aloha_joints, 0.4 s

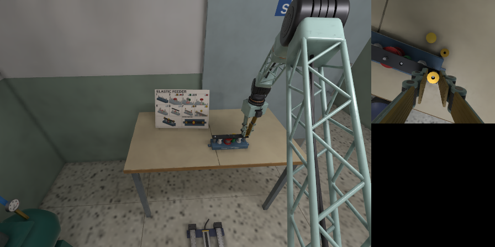R joints 17 55 87 0 38 150, 874 -256 915, 0 0 -100, 23 -97 0, 27. Torso joints 229. Camera 66 204 1670, 78 -5 -63, -6 -100 0
[0.294, 0.954, 1.524, 0.000, 0.660, 2.613, 0.15, 0.229]

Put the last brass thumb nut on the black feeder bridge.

[0.293, 0.953, 1.524, 0.001, 0.661, 2.684, 0.24, 0.230]
